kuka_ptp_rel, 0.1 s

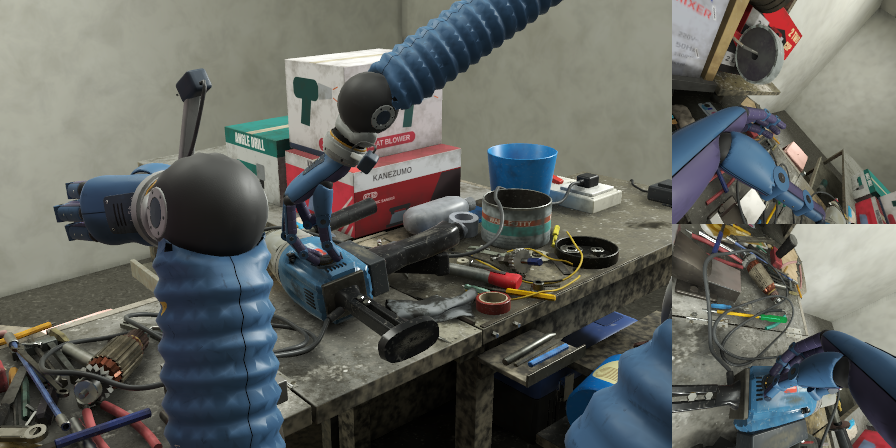R joints 127 13 -127 100 95 -34 38, 717 102 118, -5 -13 -99, 68 72 -13, 16, tips 14 24 144, 24 55 143, 6 55 142, -9 35 58. L joints 22 29 23 143 34 -84 101, 596 399 313, 78 -61 -17, -59 -80 15, 116, tips 15 27 139, 23 -111 142, 6 -111 142, -11 -111 137. Torso joints 278. Camera -88 667 510, 76 -56 -33, -60 -80 -4

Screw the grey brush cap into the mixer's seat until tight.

R: PTP_REL {A1 -1.22, A2 0.00, A3 2.11, A4 0.46, A5 -5.23, A6 -6.58, A7 10.64}
R: GRIP(0.8)
